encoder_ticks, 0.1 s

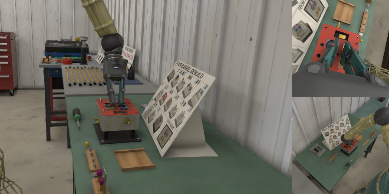R joints 148 -1 8 119 -51 -45 138, 637 -270 133, 0 -50 -86, -100 -1 0, 17. Torso joints 588. Base. Camera 447 -1247 413, 29 92 -26, 96 -28 6
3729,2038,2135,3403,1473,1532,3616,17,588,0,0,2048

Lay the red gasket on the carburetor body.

3722,2035,2132,3404,1470,1539,3623,0,588,0,0,2048
